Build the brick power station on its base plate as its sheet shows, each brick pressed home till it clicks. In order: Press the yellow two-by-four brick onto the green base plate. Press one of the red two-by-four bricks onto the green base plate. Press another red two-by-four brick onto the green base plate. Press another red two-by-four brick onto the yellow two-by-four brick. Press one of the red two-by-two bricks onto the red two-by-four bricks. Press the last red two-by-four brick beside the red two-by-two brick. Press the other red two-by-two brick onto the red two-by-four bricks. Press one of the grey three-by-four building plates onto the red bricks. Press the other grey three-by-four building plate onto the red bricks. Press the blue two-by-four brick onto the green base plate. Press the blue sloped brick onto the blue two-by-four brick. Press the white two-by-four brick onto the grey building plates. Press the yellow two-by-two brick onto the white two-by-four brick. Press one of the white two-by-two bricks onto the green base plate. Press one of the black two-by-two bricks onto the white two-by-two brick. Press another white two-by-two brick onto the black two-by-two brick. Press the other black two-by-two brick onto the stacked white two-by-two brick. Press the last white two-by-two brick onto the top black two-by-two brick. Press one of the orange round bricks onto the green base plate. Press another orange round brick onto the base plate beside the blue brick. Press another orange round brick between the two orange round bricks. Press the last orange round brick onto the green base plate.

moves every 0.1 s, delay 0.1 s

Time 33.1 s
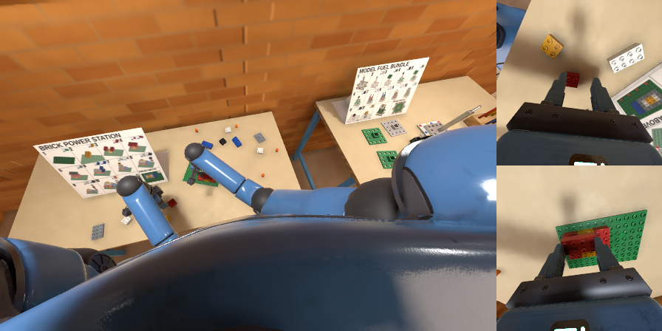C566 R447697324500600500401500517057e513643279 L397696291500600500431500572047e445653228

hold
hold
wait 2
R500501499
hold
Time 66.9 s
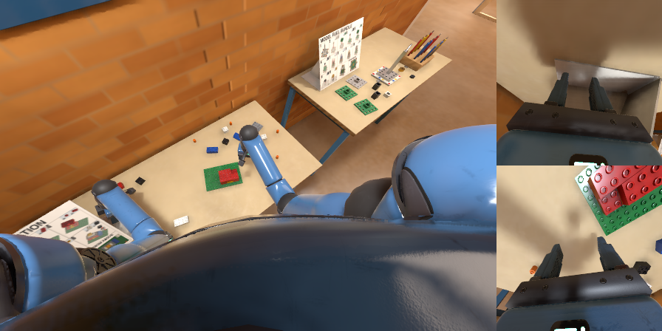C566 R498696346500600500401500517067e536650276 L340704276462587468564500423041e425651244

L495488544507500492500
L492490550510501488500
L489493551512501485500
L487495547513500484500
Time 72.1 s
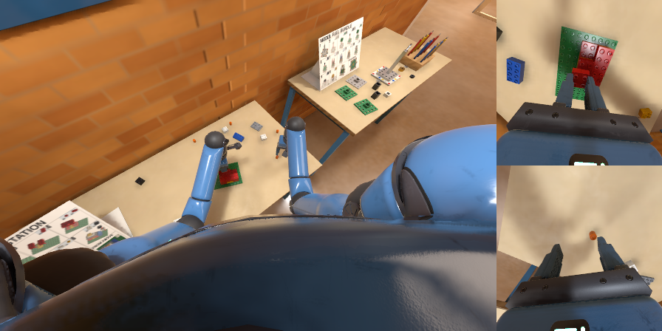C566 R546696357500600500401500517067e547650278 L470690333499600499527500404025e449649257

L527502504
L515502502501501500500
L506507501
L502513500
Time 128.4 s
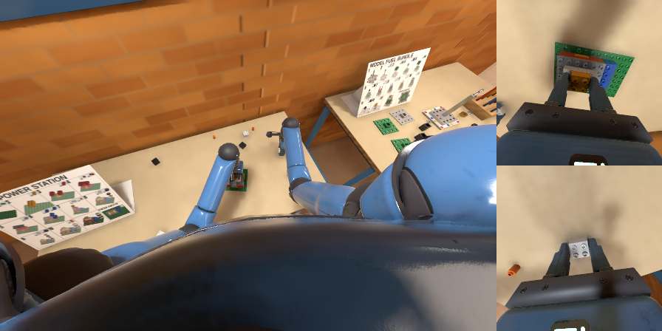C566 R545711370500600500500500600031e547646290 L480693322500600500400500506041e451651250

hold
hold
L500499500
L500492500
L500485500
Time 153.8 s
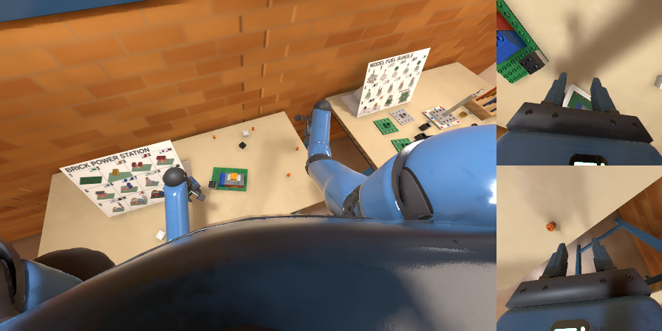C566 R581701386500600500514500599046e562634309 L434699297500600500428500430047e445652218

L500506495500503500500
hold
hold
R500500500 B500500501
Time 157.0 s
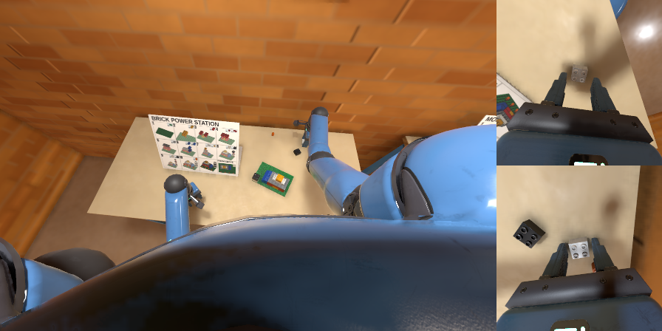C566 R582711385500600500515500599046e562633310 L434701295500600500425500434047e445652216

hold
hold
hold
R500500500500500500460
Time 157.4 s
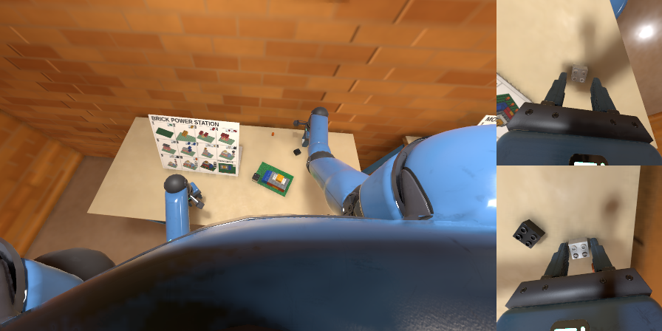C566 R582711385500600500515500599035e562633310 L434702295500600500425500434047e445652216

R500500500500500500469
R500498500
R500492500
R499485499
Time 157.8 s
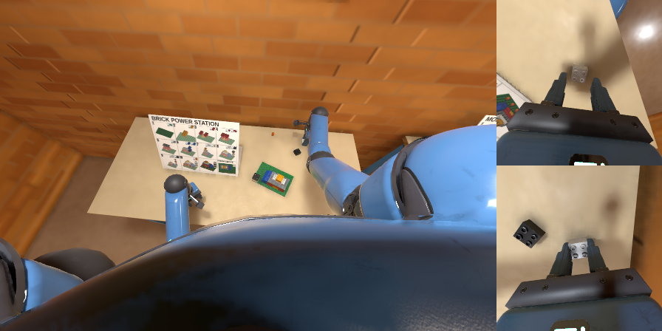C566 R581710385500600500515500599030e562633310 L434702295500600500425500434047e445652216

R492481493500501500500
R483481486500503501500
R470483476500504500500
R459486467499505500500
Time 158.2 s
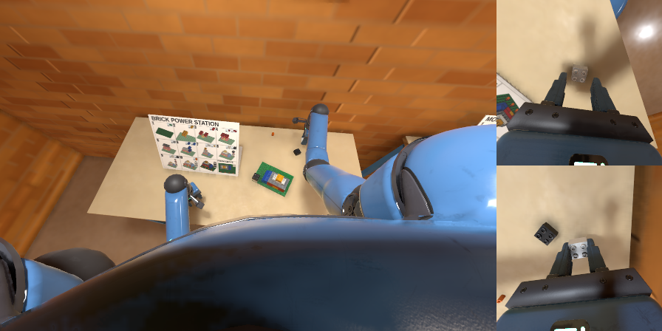C566 R576702381500600501518499598030e560637304 L434702295500600500425500434047e445652216

R453488462499506500500
R452488462499507501500
R453490462499507501500
R454491462499506500500
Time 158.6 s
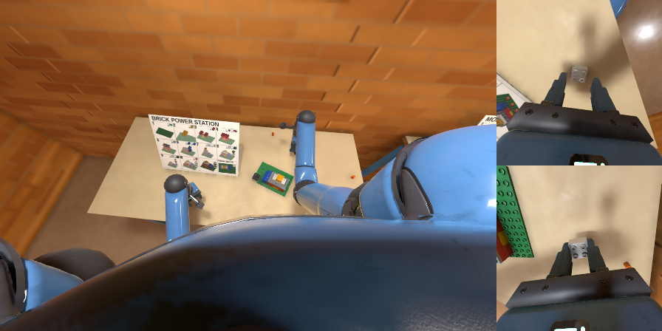C566 R556697365500600501527499596030e551647288 L434702295500600500425500434047e445652216

R453493462499506500500
R452494462500506501500
R453497462500506501500
R453499463499506501500
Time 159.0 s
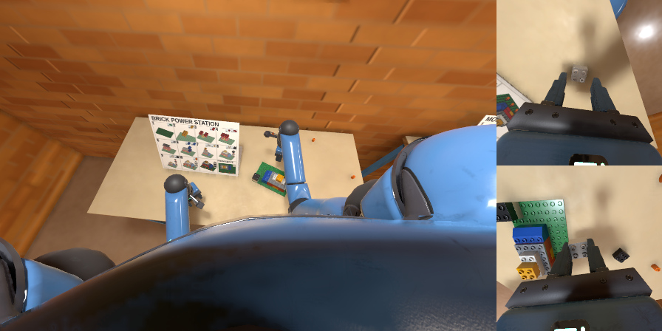C566 R536693348500600501535499594030e546652272 L434702295500600500425500434047e445652216

R453501463499506501500
R454502463499506500500
R461502468500506500500
R469500475500505501500
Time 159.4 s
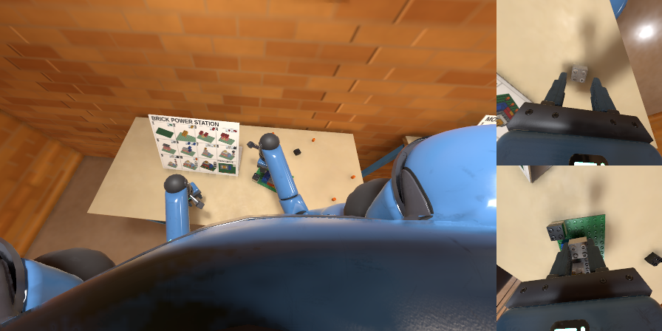C566 R514694331501600501545499589030e546653260 L434702295500600500425500434047e445652216

R480499484
R489499491
R495504496
R498508499
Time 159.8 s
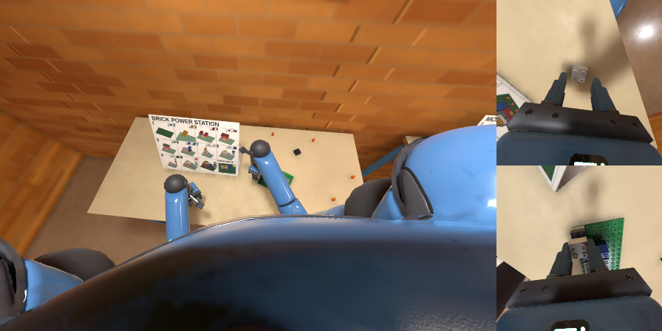C566 R508694326500600500547500588030e546653258 L434702295500600500425500434047e445652216

R500509500500501500500
R500508500
R500506500
R500503500
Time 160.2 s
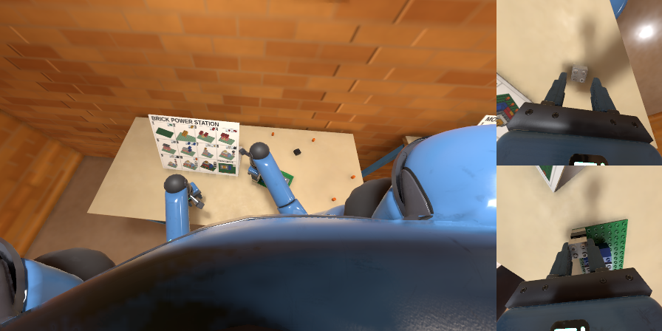C566 R508698326500600500548500588030e546653257 L434702295500600500425500434047e445652216

R500502500
hold
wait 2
R500500500
R500501501500499500500
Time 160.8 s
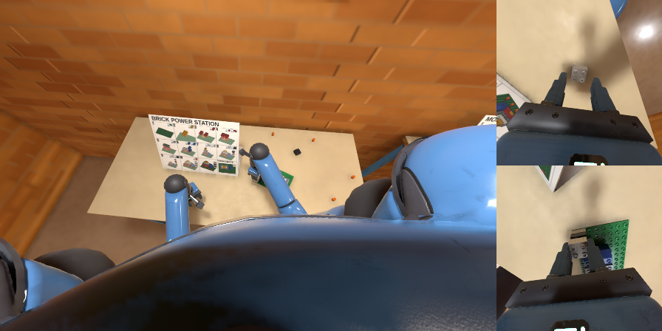C566 R508698326500600500547500588030e546653257 L434702295500600500425500434047e445652216

hold
R500501501
R500502500
hold
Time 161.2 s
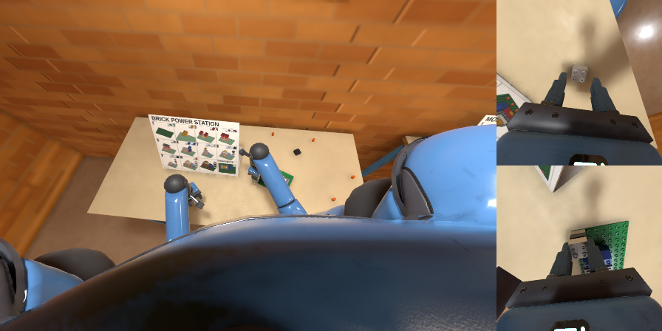C566 R508699327500600500547500588030e546653257 L434702295500600500425500434047e445652216

R501501500
hold
R501501499
R500502499
R500505499
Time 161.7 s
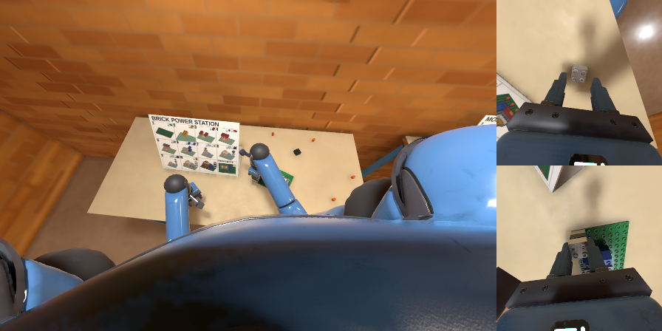C566 R508699327500600501547500588030e547653257 L434702295500600500425500434047e445652216

R500507499
R500509500
R500509500
hold
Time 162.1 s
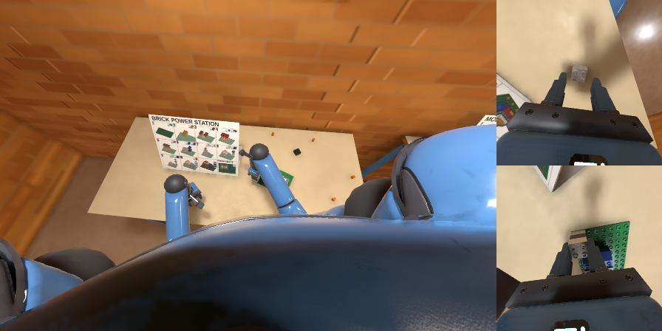C566 R508700327500600500547500588030e546653258 L434702295500600501425500434047e445652217

hold
hold
R500505499
R500501499500500500510
hold
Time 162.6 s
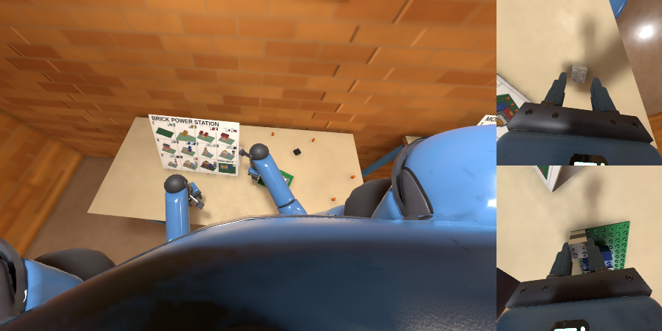C566 R508700327500600500547500588030e546653257 L434702295500600500425500434047e445652216

R500500500
hold
R500500500
hold
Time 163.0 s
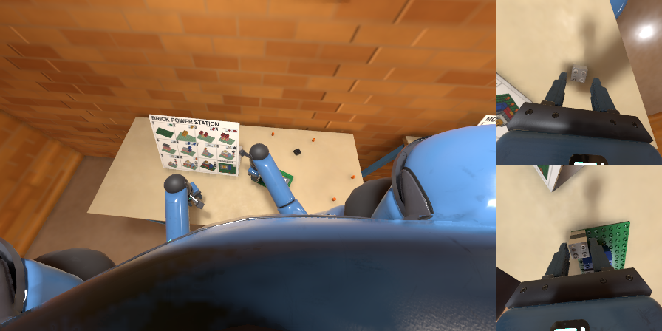C566 R508700327500600500547500588040e546653257 L434701295500600500425500434047e445652216

R500499500
R500492500
R500484500
R500485500
R501490500500501500506
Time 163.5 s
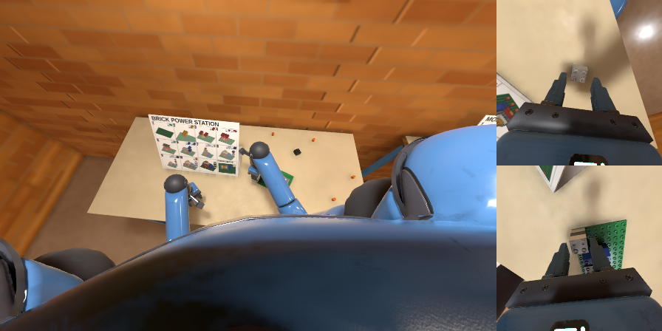C566 R508696327500600500547500588040e546653258 L434701295500600500425500434047e445652216

R507493505500502500500
R516495511500505500500
R529495520500509500500
R539494527500512500500
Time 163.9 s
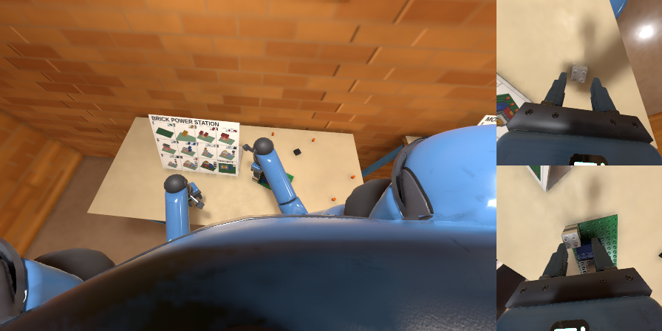C566 R515692332500600500554500584046e546653260 L434701295500600500425500434047e445652216

R543494530500514500500
R545496530500514500500
R545499530500514499500
R545503531500514499500
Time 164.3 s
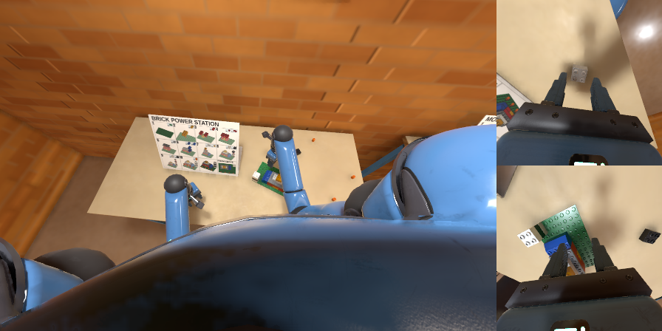C566 R535691345499600500570500571046e546652268 L434701295500600500425500434047e445652216

R545506531500514499500
R545509530500514499500
R544511530501514499500
R543511530501514499500
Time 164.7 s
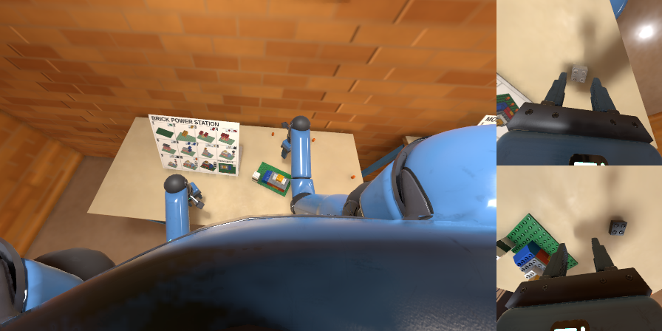C566 R554695358500600500584500554046e550650280 L434701295500600500425500434047e445652216

R538511526500512500500
R529510520500509500500
R519510513501506499500
R510510507501504499500
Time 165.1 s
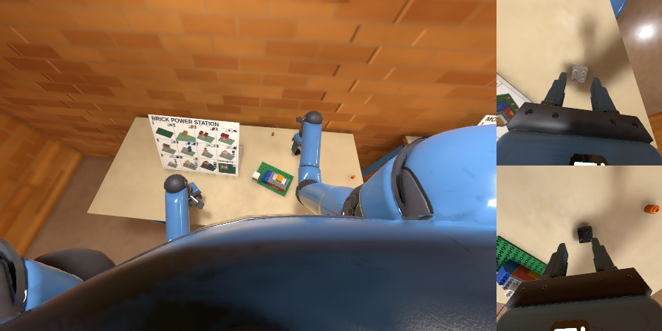C566 R567699367499600500591501542046e553647288 L433701295500600500425500434047e445652216

R504507503
R501503501
hold
hold
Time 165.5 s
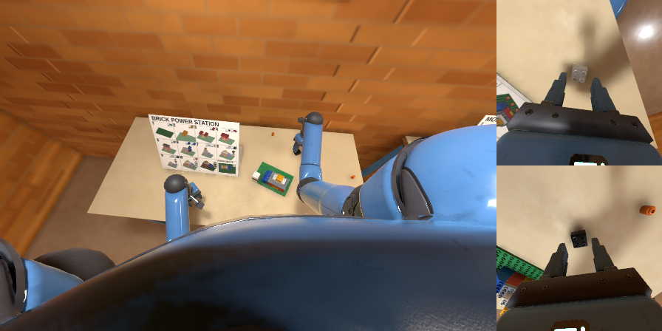C566 R569702368500600500592500540046e554646290 L434702295500600500425500434047e445652216

hold
R500512500500499500500
R500523500
R501521500
R501513500
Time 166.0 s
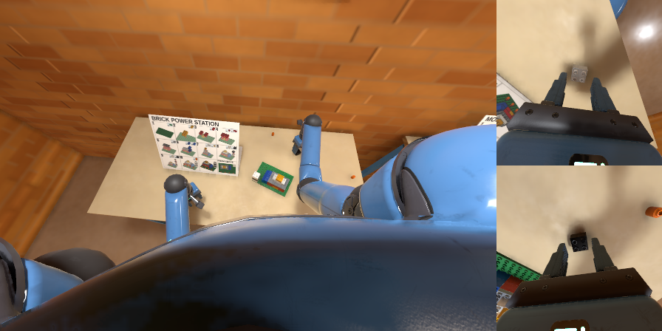C566 R569707368500600500591500541046e554646290 L434701295500600500425500434047e445652216

R500507500
R499504499500500500460
R500501500500500500460
R500500500500500500460
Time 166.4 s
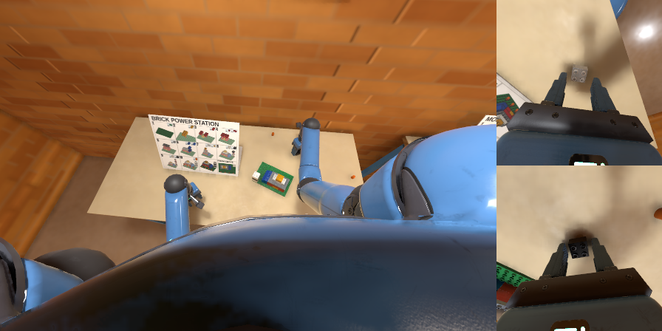C566 R569711368500600500591500541046e554646290 L434701295500600500425500434047e445652216

R500500500500500500460
hold
hold
R500499500
R500492500
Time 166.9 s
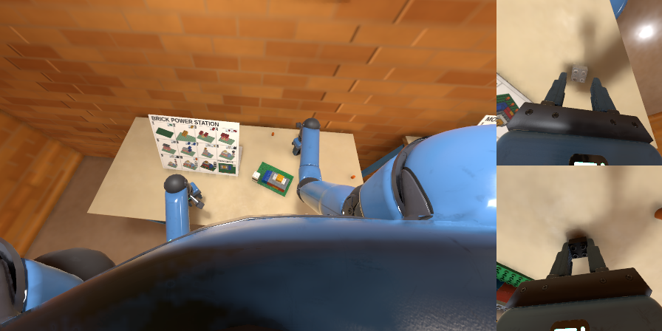C566 R569711368500600500591500541030e554646290 L434702295500600500425500434047e445652216

R499485499
R493481494500498500500
R484479489500495500500
R471480481500491500500
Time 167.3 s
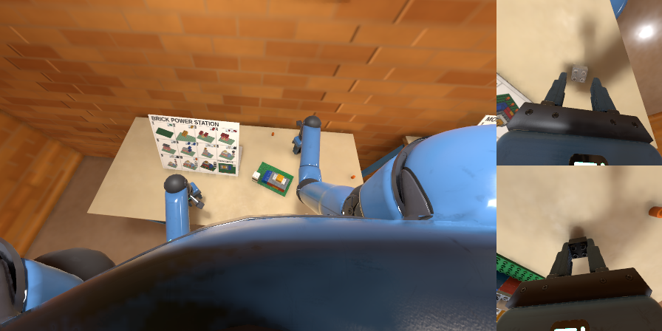C566 R567706367500600500591500542030e554647288 L434702295500600500425500434047e445652216

R460481473500487500500
R456482469500486500500
R455482469499486500500
R455484470499486501500
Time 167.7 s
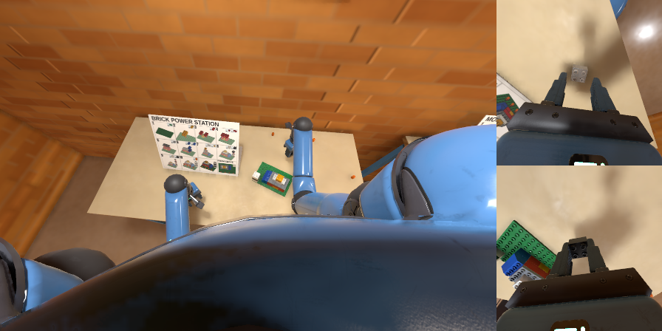C566 R552697357501600501582499557030e549650277 L434702295500600500425500434047e445652216

R455487470499486501500
R455489469499486501500
R455491469499486500500
R455495469499486500500
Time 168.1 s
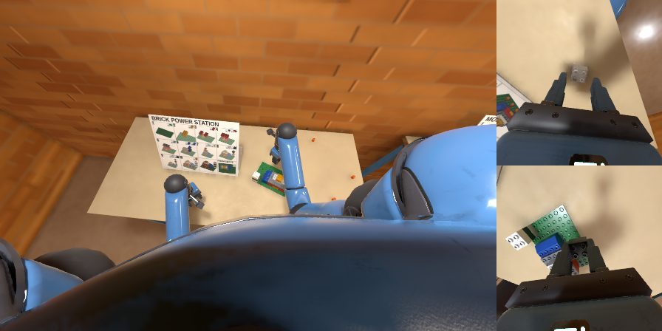C566 R530690341500600500566499575030e545653265 L434702295500600500425500434047e445652216

R456499470500486501500
R462501474500488501500
R470500480499491501500
R481499487499494501500
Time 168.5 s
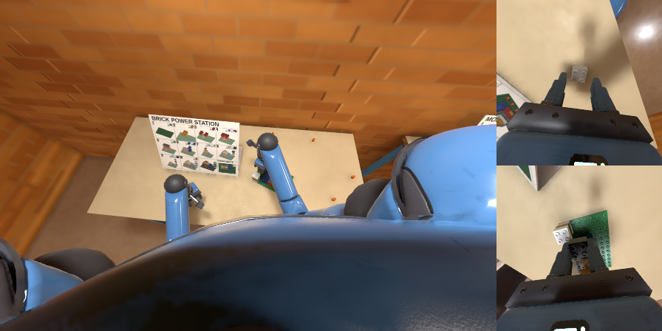C566 R514689330501600501552499585030e546653260 L434702295500600500425500434047e445652216

R489498493
R495502497500499500500
R499508499500499500500
R500510500
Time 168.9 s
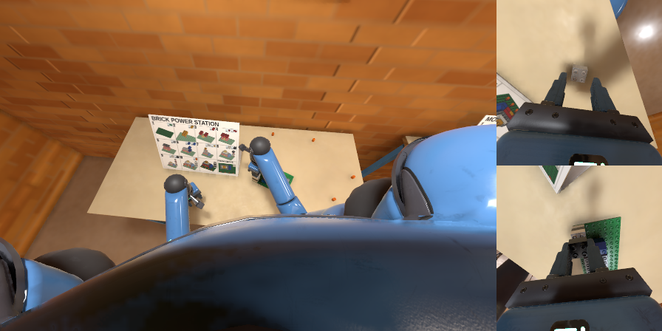C566 R508690326500600500547500588030e546653259 L434702295500600500425500434047e445652216

R500508500
R500505500
R500503500
hold
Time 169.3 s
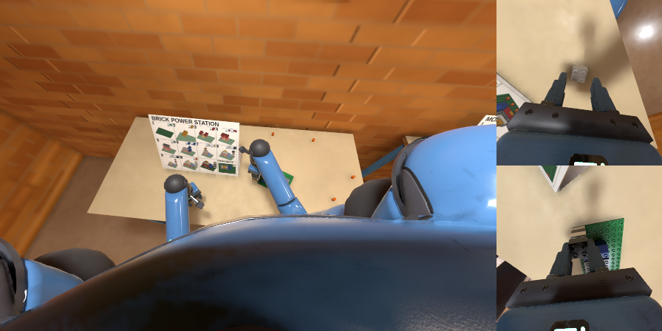C566 R508693326500600500547500588030e546653258 L434701295500600500425500434047e445652216

R500501500
hold
hold
hold
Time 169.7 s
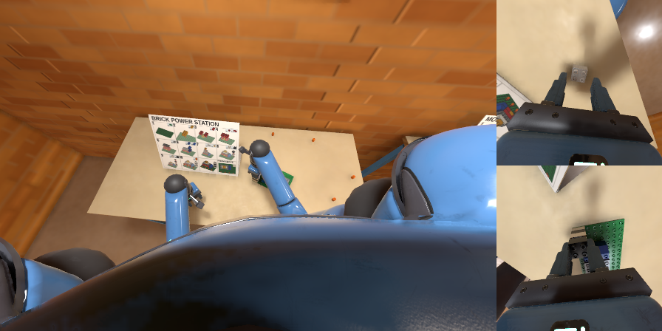C566 R508693326500600500547500588030e546653258 L434702295500600500425500434047e445652216

R500500500
R500501500
R500502500500501500500
R500502500
R501502500
hold
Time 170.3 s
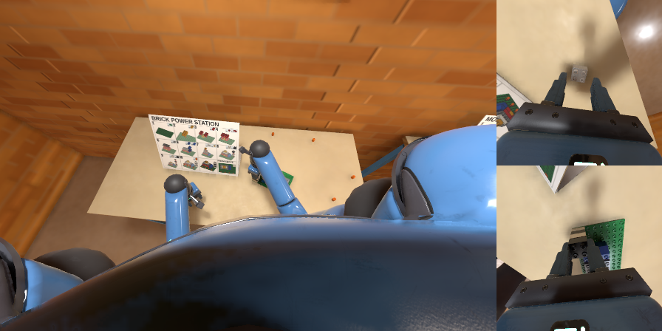C566 R508694327500600500548500588030e546653258 L434702295500600500425500434047e445652216

hold
R500502499
R500504499
R500507500
R500509500
